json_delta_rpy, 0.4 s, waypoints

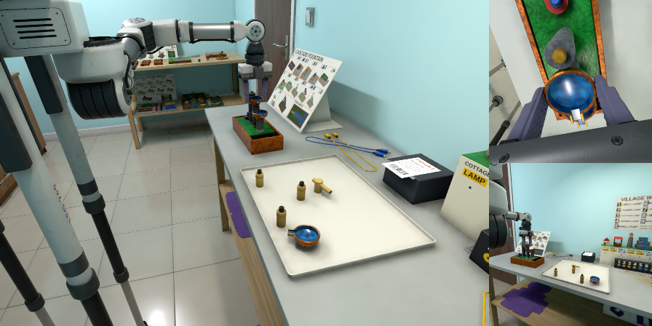R 708 264 962, -1 0 -100, 100 -7 -1, 54. Base. Camera 315 -689 1262, 29 83 -48, 93 -35 -4

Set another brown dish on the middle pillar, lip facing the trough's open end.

{"arm": {"position": {"x": 0.0, "y": 0.1, "z": -3.0}, "grip": 0.63}, "base": {"forward": -0.1, "left": -0.1, "turn_left": 0.0}}
